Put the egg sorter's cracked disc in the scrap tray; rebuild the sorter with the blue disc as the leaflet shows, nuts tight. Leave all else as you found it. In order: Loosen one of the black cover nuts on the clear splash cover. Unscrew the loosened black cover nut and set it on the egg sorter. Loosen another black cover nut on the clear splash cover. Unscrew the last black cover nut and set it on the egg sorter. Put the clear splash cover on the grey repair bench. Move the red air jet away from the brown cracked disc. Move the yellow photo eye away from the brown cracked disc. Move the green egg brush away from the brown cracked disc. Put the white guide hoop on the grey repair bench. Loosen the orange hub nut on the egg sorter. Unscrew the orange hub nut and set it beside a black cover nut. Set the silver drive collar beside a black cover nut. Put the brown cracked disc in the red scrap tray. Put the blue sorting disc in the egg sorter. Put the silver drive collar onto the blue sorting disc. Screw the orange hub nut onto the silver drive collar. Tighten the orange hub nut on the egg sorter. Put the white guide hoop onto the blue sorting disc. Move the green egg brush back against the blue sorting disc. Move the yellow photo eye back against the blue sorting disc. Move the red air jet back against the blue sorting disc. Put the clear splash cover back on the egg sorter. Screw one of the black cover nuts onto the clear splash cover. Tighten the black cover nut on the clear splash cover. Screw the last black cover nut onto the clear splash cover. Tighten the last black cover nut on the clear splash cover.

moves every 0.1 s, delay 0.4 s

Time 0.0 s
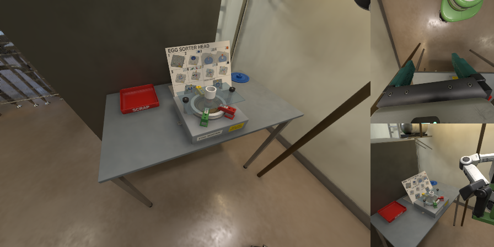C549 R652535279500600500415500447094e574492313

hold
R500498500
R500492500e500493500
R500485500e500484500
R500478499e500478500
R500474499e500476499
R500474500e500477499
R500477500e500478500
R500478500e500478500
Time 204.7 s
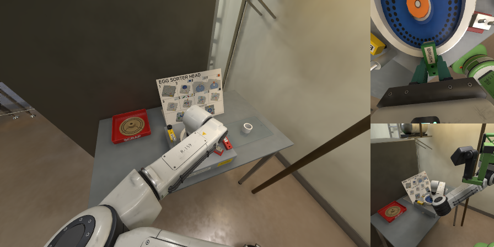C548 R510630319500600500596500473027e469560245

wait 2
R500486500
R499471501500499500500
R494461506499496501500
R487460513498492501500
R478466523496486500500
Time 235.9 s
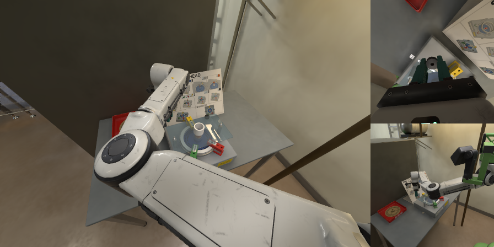C548 R480612360499600500530500595026e476553274

R510517471499473500500
R507515480499482500500
R504512490500491500500
R502509496
R501505499
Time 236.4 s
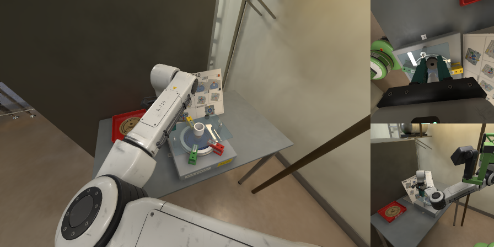C548 R486608339500600501468499595026e471560255

hold
hold
hold
R500503500
R500507500
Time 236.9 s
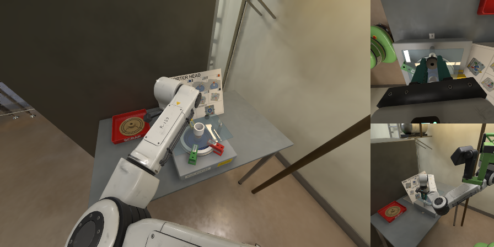C548 R488614334500600500452500588026e472565249

R500508500
R500507500
hold
hold
hold
R500502500
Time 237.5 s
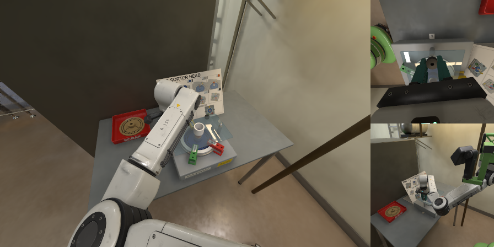C548 R488616334500600500453500588026e472566249

R500504500
R500504500
R500503500500504500500
R500502500500525500500
R500501500500547500500
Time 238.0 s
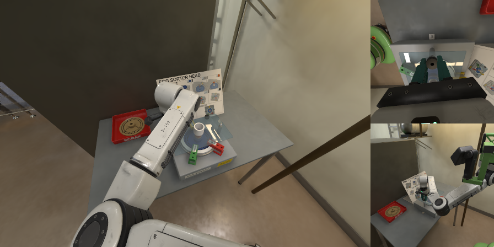C548 R488618334500600500453500588026e473567249

R500500500500559500500e493484501
R500500500500561500500
R500500500500561500500
R500500500500562500500
R500500500500562500500
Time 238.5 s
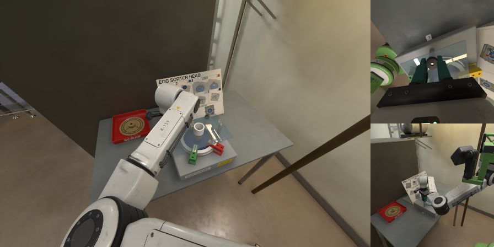C548 R488619334500600500496500600026e471564249

R500500500500562500500
R500500500500561500500
R500500500501561500500
R500500500501562500500e498489501
R500500500501562500500
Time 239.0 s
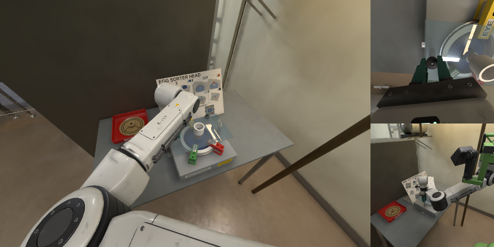C548 R488619334500600500588500547026e468554250

R500500500501562500500
R500500500500562500500
R500500500500561500500
R500500500501561500500
R500500500501560500500e499495499
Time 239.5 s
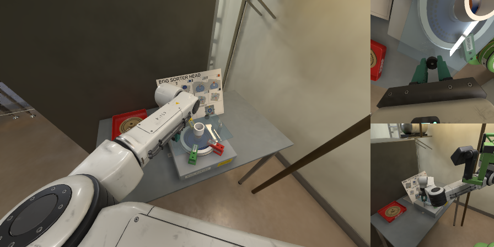C548 R488619334500600500581500441026e467546252

R500500500500559500500e500500500
R500500500500559500500e500501499
R500500500501559500500e500501499
R500500500501559500500e500502499
R500500500500558500513e500500500
